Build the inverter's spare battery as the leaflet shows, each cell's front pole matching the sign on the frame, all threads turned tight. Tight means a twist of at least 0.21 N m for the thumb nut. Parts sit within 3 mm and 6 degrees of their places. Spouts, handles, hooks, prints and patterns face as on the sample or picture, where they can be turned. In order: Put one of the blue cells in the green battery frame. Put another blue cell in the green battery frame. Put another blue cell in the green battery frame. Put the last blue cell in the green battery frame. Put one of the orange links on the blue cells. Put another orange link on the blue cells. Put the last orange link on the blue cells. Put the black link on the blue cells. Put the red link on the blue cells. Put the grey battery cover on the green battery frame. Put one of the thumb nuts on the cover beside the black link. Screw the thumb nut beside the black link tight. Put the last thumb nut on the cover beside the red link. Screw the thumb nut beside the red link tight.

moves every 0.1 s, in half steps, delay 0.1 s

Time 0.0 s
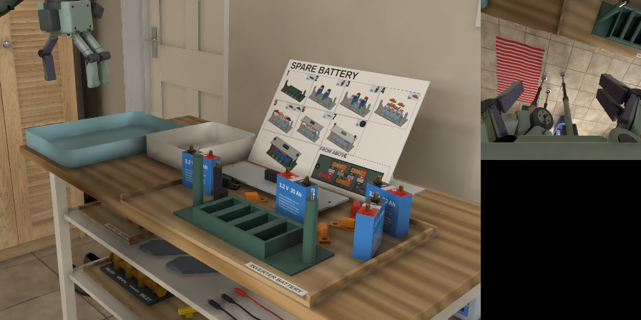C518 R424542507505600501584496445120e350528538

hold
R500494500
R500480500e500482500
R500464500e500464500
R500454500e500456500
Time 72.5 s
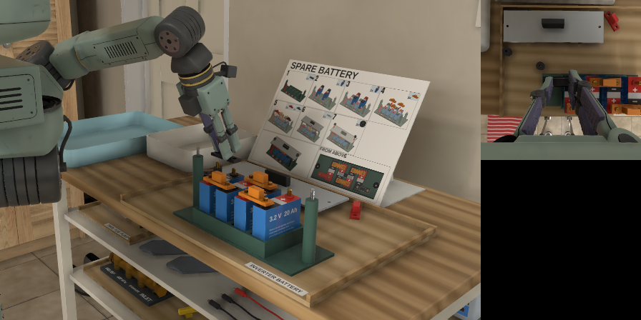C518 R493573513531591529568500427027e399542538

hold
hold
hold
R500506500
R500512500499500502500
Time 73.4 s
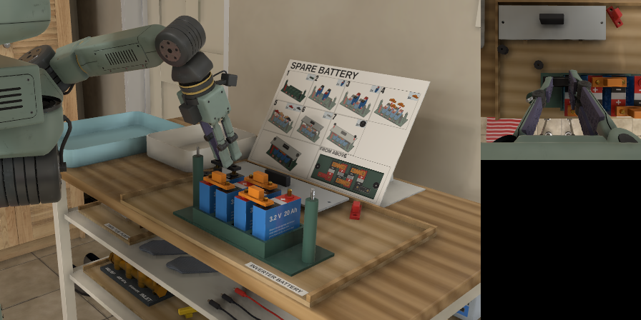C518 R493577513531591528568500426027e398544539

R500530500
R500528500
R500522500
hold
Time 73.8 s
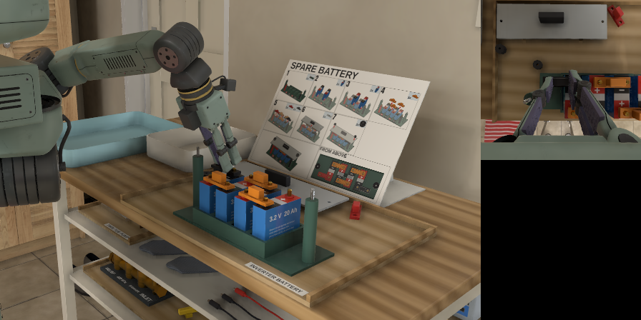C518 R493579513532590529568500426027e398545539

hold
R500512500
R500502500
R500500500
R500500500499500502510
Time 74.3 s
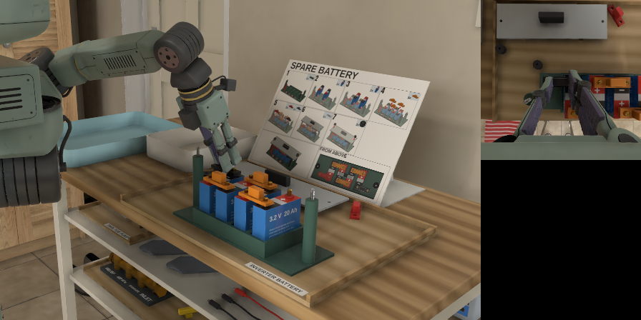C518 R493579513531591528568500426027e398545539

R500500500499500502507
hold
hold
hold
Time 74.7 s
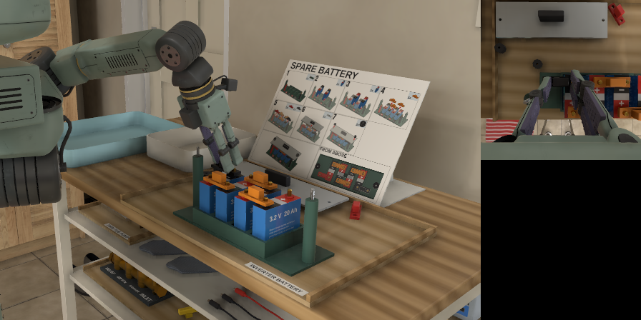C518 R493579513530591527568500426034e398545539

hold
R502476501
R507452500500504500500
R523454502501512498500
R544468504501518498506
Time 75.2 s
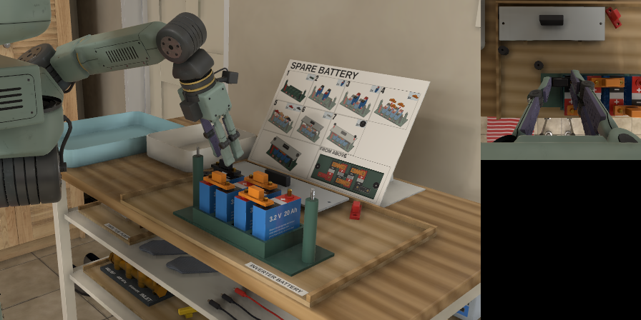C518 R494574513530591527567500426034e399542539

R564486506501526498500
R579498506501534498500
R581508506501536498500
R583512507501536498500e561528511
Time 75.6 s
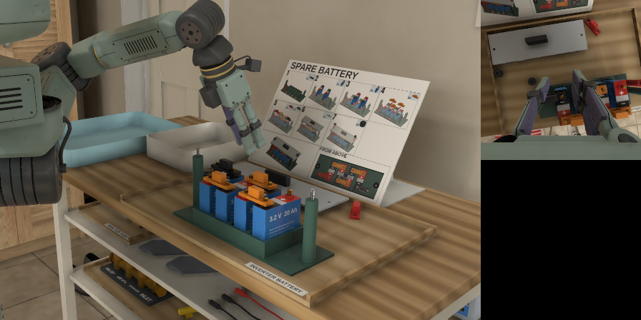C518 R507570514536591521551500414040e408543540

R586518506502536497500e562534509
R584522505502536497500
R581522506500536497500
R583524507500534497500
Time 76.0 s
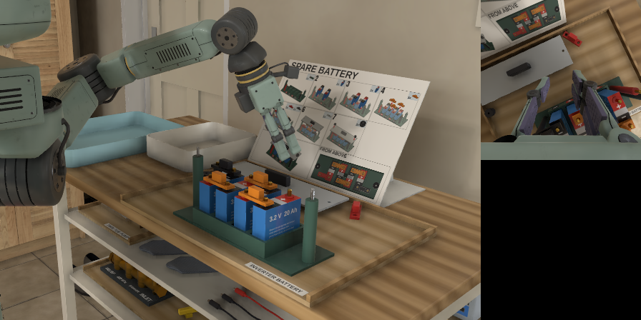C518 R525573516541591511527500404040e422548542

R583528507501534496500
R583530507501536496500
R583536507501536496500
R581540506501534496500
